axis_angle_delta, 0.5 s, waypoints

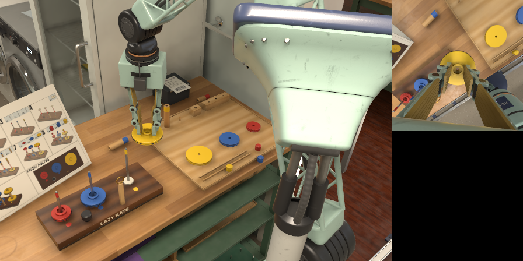R 628 46 224, 1 -2 -100, -70 -72 1, 32. Base. Camera -236 603 1012, 59 -52 -62, -64 -77 4

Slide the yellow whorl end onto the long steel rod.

position: -0.2 8.1 -0.6; rotation: 0.92 0.38 0.01 1.4; gripper: 2.3
base: 0.0 0.0 0.0
